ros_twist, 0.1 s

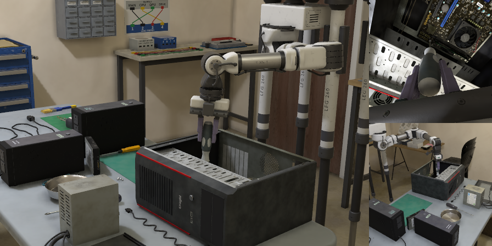R 740 142 230, 7 -1 -100, -63 77 -5, 31. Base. Camera 1837 1256 731, -64 -71 -28, -75 67 1

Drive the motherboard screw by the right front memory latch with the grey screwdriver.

twist: {linear: {x: 0.002, y: -0.007, z: 0.000}, angular: {x: 0.19, y: -0.01, z: -2.21}}
gripper: {position: 0.022}
cmd_vel: {linear: {x: 0.000, y: 0.000}, angular: {z: 0.00}}
